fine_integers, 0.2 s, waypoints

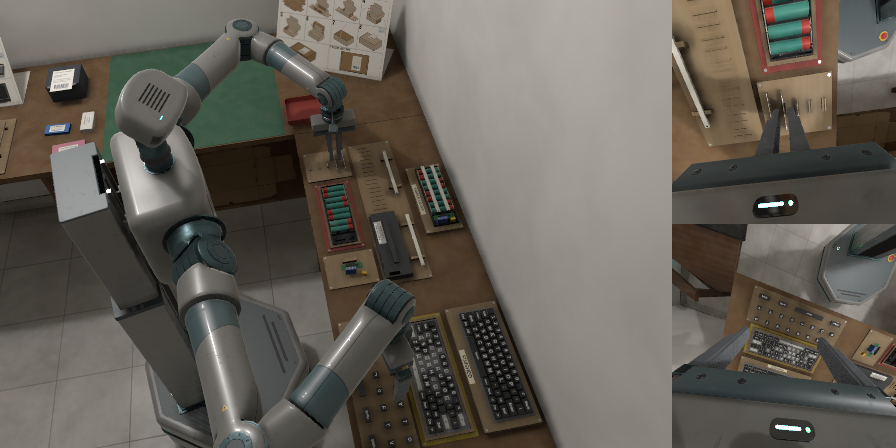R 356 -531 1050, 0 0 -100, 0 100 0, 128. L 550 250 845, 0 0 -100, -98 20 0, 14. Base. Camera 120 -959 2191, 20 57 -80, 93 -37 -4
35633,-53091,104966,7,-31394,-29,12800,54974,24983,84467,19827,-24353,41,1410,0,0,0

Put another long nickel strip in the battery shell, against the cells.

35608,-53092,104966,9,-31404,-13,12800,54965,24966,84245,19841,-24362,32,1410,0,-2,0
